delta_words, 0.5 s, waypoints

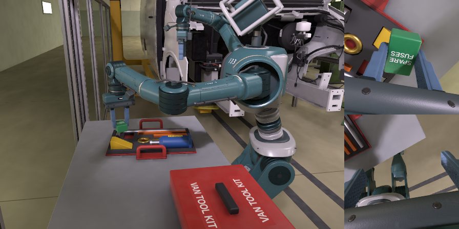R 52 175 1440, 0 100 0, 14 0 99, 110. L -197 382 1027, 1 100 0, -90 1 -43, 39. Base. Camera 518, 0 32 95, 100 0 0

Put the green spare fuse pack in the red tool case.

R right 0 tipaway 0 L right 4 down 8 away 127 cw 21 close 8
